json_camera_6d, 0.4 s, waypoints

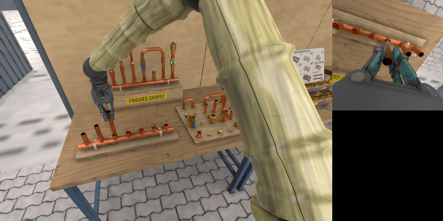R -271 22 725, 0 80 60, -96 16 -22, 18. Base. Head -14 37. Camera 649, 0 -80 -60
{"arm": {"position": [-0.271, 0.022, 0.725], "rotation": [0.270, 0.580, -0.769, -0.963, 0.162, -0.216], "gripper": 0.018}, "base": [0.000, 0.000, 0.000], "head": [-0.243, 0.644]}

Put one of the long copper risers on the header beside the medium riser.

{"arm": {"position": [-0.271, 0.039, 0.732], "rotation": [0.270, 0.579, -0.769, -0.963, 0.163, -0.215], "gripper": 0.000}, "base": [0.000, 0.000, 0.000], "head": [-0.242, 0.645]}
